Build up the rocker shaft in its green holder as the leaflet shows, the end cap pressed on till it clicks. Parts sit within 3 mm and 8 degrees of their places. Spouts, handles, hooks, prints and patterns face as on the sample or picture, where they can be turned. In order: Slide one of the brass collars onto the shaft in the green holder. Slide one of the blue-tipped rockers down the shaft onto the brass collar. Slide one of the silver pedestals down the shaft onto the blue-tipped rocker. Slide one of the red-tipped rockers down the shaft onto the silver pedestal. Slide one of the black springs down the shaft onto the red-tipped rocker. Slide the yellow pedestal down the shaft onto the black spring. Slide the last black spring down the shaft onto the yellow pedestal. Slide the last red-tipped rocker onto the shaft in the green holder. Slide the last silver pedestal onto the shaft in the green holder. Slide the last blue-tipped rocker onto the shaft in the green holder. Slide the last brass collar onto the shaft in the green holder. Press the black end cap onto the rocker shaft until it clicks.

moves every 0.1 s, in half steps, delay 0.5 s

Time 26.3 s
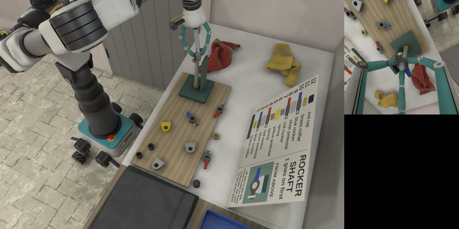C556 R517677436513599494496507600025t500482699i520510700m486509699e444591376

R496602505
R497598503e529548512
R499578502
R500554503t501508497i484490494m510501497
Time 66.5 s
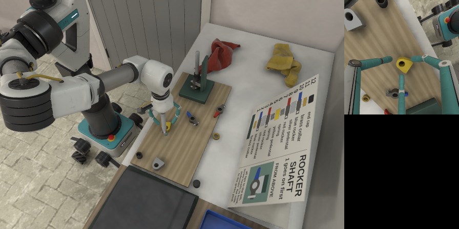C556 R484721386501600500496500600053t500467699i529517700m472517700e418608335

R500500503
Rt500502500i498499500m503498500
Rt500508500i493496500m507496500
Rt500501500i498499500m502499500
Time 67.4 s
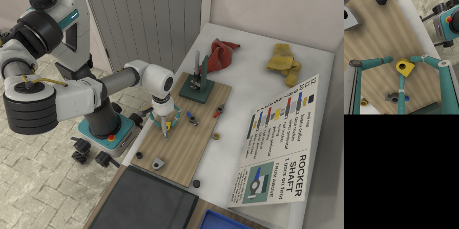C556 R484725386501600500496500600047t500470699i526515700m475515700e419610335

Rm516494495
hold
hold
R499484504m516495495
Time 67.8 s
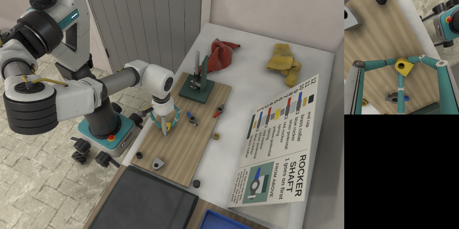C556 R484725386501600500496500600035t500479698i523511698m478510699e419610335

R499468504500502500500i483494495
R504438511500508500500
R509414518499518502500e491454514
R520396529499540502500t500505498e500438528
R530390546500564500500e509430542
R536390556500584500500e516430550
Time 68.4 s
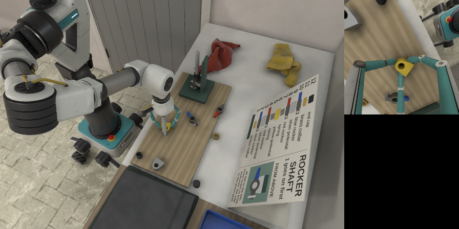C556 R484725386501600500496500600034t500479698i523510699m478510699e419610335

R543392564500596500500t500505499e524432559
R544396568502600501500m517495495e527434567
R546398573502602501500
R549400575500604500500m517496495
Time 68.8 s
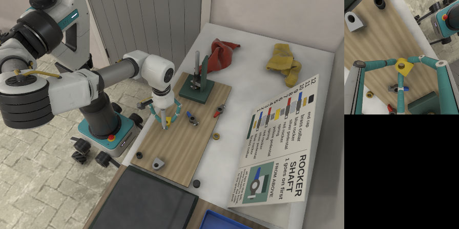C556 R485714388500600500504500600034t500479697i523511699m478510699e418604336

R549400575500604500500e529438584
R551402579500604500500e526438590
R551404579500602500500e524440596
R551408582500602500500e526448600
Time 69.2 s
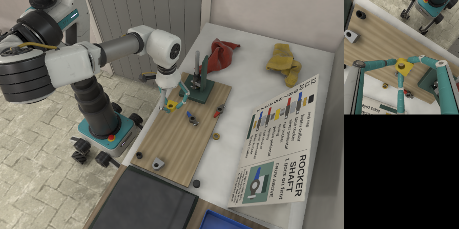C556 R491698396500600500548500588034t500479697i523510699m478510699e421594345

R551412582500602500500e525454604
R552420585501602498500e525460607
R552428588501598498500
R552444590500582497500i482495495
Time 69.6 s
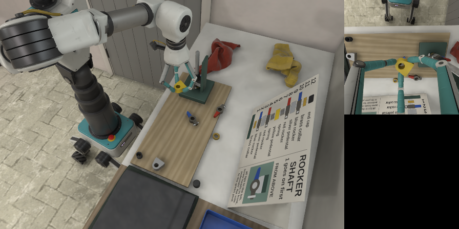C556 R498683407500600500586500550034t500479697i523510699m478510699e426584358

R549460591500562500500
R542478577500538500500
R531488560
R519494537
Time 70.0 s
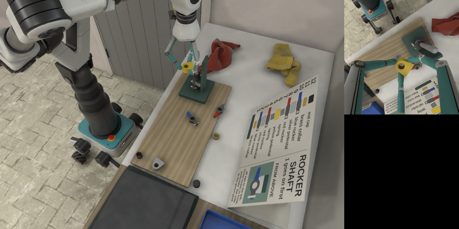C556 R506670419499600500600501499034t500479697i523510699m478510699e430576374

hold
hold
R500498503
hold
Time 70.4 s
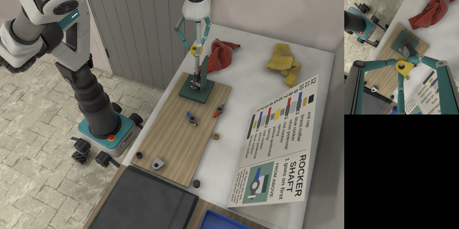C556 R514663432500600500593500462034t500480697i523511699m478510699e435574389

hold
R499510502500502500500
R496520502
R496526502t500504499
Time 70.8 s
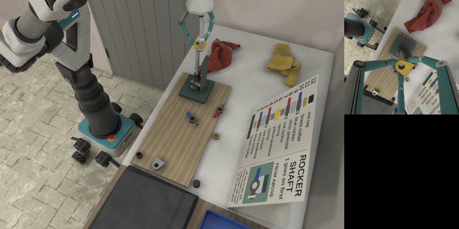C556 R517663436500600500591500459034t500480697i523511699m478510699e437575392

R499526502
R499526502
R499528502m517496495
R497538503i481495495
R499546504
R499560504m518496495
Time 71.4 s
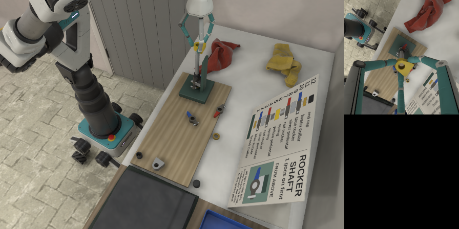C556 R516665436500600500591500459034t500479697i523511699m478510699e437576392

R499572502
R499582502e521526500
R499586502
R497586503
